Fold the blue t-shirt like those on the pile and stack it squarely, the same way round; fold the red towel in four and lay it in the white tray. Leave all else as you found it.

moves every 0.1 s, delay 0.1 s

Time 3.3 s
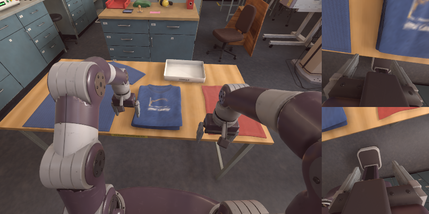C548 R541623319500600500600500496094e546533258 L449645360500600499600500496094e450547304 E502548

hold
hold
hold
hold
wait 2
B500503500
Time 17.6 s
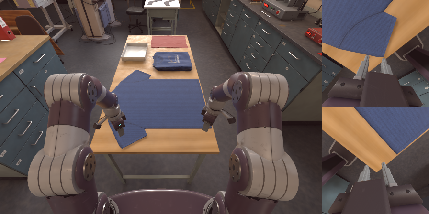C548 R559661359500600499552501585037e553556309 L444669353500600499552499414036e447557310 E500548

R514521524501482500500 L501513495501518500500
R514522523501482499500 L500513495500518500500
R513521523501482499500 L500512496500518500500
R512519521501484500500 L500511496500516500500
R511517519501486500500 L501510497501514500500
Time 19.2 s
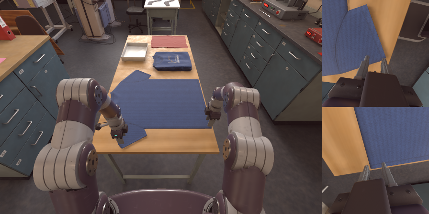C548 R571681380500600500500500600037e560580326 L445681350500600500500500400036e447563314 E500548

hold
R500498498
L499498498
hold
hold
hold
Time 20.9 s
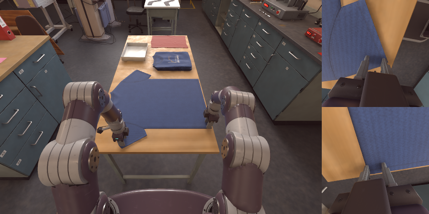C548 R571689381500600500500500600036e560587328 L445689350500600500499500400036e447570318 E500548

R499506500 L500504499
hold
hold
R500506500499499500496 L500504500500500500496
hold
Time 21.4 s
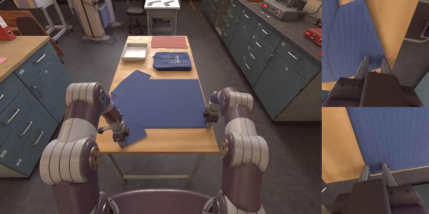C548 R571689383500600501500499600035e560588330 L445690351500600500499500400036e447570320 E500548

R499506498499500501500
L500504499
R499506498499500500496 L500504499500499500495
hold
hold
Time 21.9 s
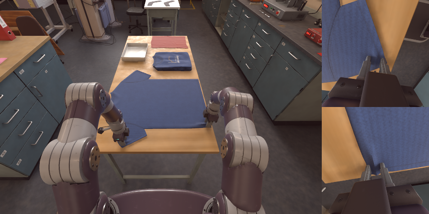C548 R571689383501600501500499600029e560588330 L445690351500600500500500400029e447570320 E500548

hold
R499506497499500501496 L500504499501500501496
hold
R499506497499500501497 L500504499500500500500
L500504499500500500497
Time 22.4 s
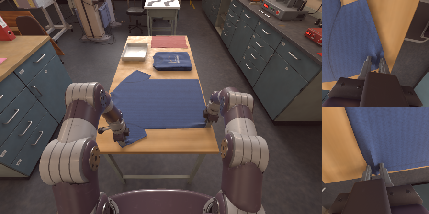C548 R571689383500600501500499600023e560588330 L445690351500600500500500400025e447570319 E500548

R500506497498500500497 L500504499500500500495
hold
R499506497499500500495 L500504499500500500495
hold
hold
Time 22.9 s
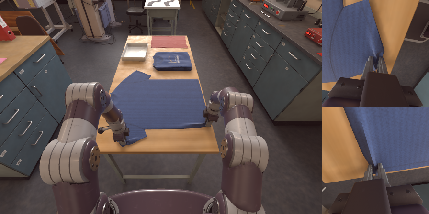C548 R572689383501600501500499600017e560588330 L445690351500600500499500400017e447570319 E500548

hold
R499506496498500501495 L500504499500500500495
hold
hold
hold
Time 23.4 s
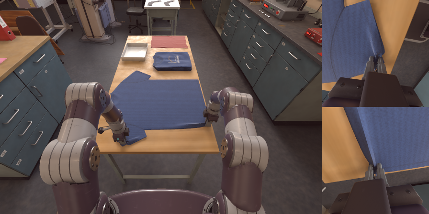C548 R571689383500600501500499600013e560588330 L445690351500600500499500400013e447570319 E500548

R500506496499500500494 L500504499500500500494
R500506496499500500494 L500504499500500500494
L500504498
hold
hold
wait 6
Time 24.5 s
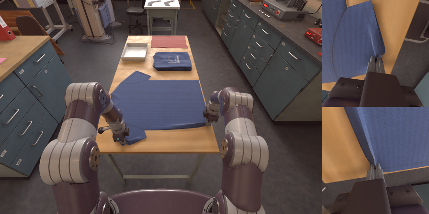C548 R572689383500600501500499600005e560588329 L445690351500600500499500400006e447570319 E500548

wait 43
R499504496 L500502498
R499502495 L500500496
R500497493 L500496494
R500493491 L500491492
R500489490 L500488491
R500488487 L499488488
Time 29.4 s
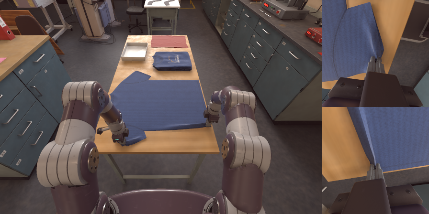C548 R571687379500600500500500600005e560584327 L445687347500600500499500400006e447566316 E500548

R500489483 L499490484
R500491480 L500492480
R499493475 L500494475
R499494472 L500495472
R500495470 L500496470
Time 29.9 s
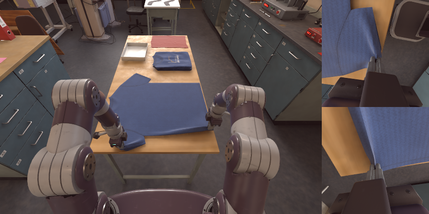C548 R571683368500600500500500600005e560574321 L445683337500600501499501400006e446560310 E500548

R500497470 L499497470
R500498471 L499498471
R500499472 L500499472
R500499472 L500499472
R500500471 L500498471
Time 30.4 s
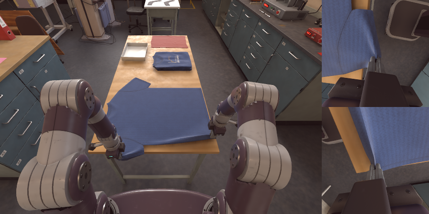C548 R571682355500600500500500600005e561568316 L445682323500600500499500400006e446557305 E500548

R500499472 L500498471
R500499472e501495495 L499499472e500497485
R500499472e502492490 L499499472e500499483
R500499472 L500499472e499498488
R500499473 L500499473e499497495
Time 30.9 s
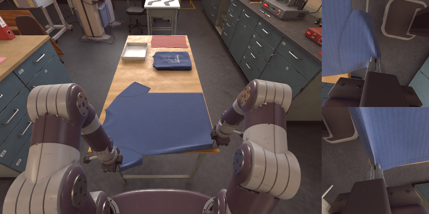C548 R571681339500600501500499600005e562561309 L445680308500600500499500400006e446554297 E500548

R499500474 L499500475e498498496
R499500477 L499500478e498499494
R500500480 L500500480
R500499484 L500499484
R500499487 L500500486
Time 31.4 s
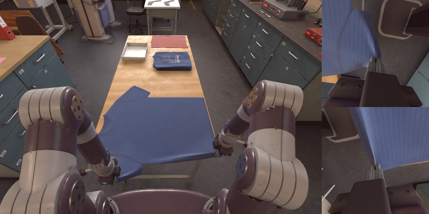C548 R571682328500600500500500600005e563559305 L445681297500600500499500400006e445554294 E500548

R500499491 L500500490
R500499493 L500500494
L500499497
hold
hold
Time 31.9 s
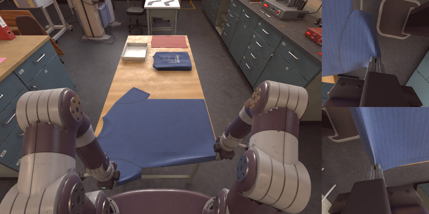C548 R571682326500600500500500600005e563558304 L445681294500600500499500400006e445553293 E500548

hold
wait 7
L499498499
L499496499
R500498499 L500493499
R500497499499500500500 L500490500
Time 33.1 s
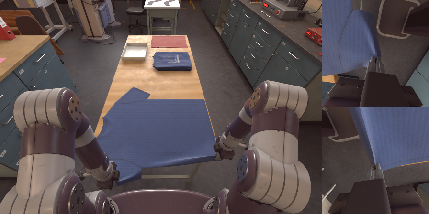C548 R571681326500600500500500600005e563558304 L445679294500600500499500400006e445552292 E500548

R500496499 L500487501
R500495500499500500500 L500485502
R500495501499500500500 L500483503
R500495501499500500500 L499482505
R499494501498500500500 L500480507500500500500
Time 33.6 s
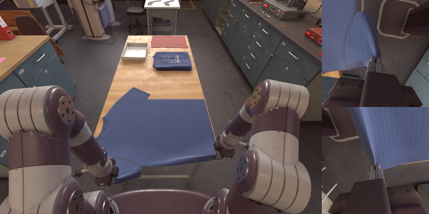C548 R571680326500600498500502600005e563557304 L445672296500600500499500400006e446546287 E500548

R499493502e498498499 L500477510e503483485
R500493503498500500500e498500497 L500475514
R500493504498500500500e498499500 L500475518e502492489
R500494506498500500500 L500477522e503492487
R500494507498500500500e499500501 L499478525e502493493
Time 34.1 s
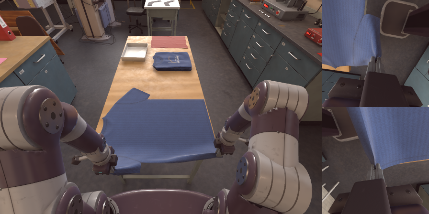C548 R571677329500600494500506600005e561557304 L445660305500600500499500400005e448538277 E500548

R500495508498500500500e499500503 L499480527e501497496
R499495508498500500500e500499502 L500481530e501497504
R499496508498500500500e499502505 L500484532e500499504
R500497509498500500500e499501502 L500487533e500501514
R500498510498500500500e500503507 L500490535e500501511
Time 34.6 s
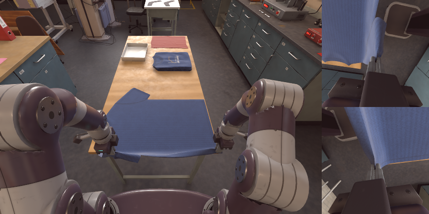C548 R571675333500600490500510600005e561558305 L445651321500600500499500400005e448537279 E500548

R500498511498500500500e500501505 L500492537e499504523
R499499510498500500500e500505508 L500495536e499503515
R500498511498500500500e500502504 L500497537e499507526
R500500510e500506508 L500500537e499506517
R500500510499500500500e500502504 L500502538e499512529
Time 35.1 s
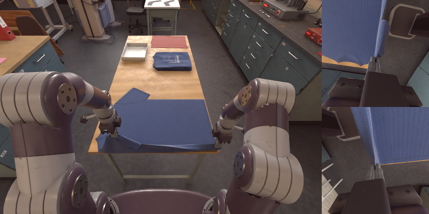C548 R571674339500599486500514599005e560560309 L445648341500600500499500400005e448542291 E500548

R499502510498500500500e500508510 L500506537e499509518
R499502511498500500500e500504506 L499508537e499516531
R500504510498500500500e500510510 L499512536e499511519
R500504510498500500500 L500513534e500521528
R500505508498500500500 L500517532e500524527
